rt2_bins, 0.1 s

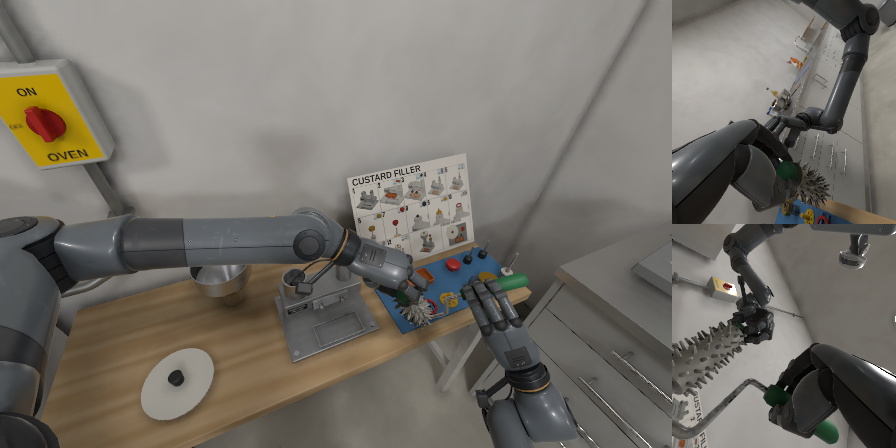R 510 -168 227, 92 35 15, -30 42 85, 19, tips 17 25 123, 25 60 125, 6 60 125, -14 61 121. L 478 -33 229, 26 -42 -87, 25 90 -36, 20, tips 16 -29 123, 25 -67 124, 6 -66 124, -14 -43 56. Base. Camera 134 19 669, 75 16 -64, 21 -98 0

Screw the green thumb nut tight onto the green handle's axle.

0 128 128 128 128 128 128 243 128 128 128 128 128 128 128 128 128 128 128 128 129 128 128 139 113 94 240 128 128 128 128 128 128 128 128 128 128 128 128 128 128 128
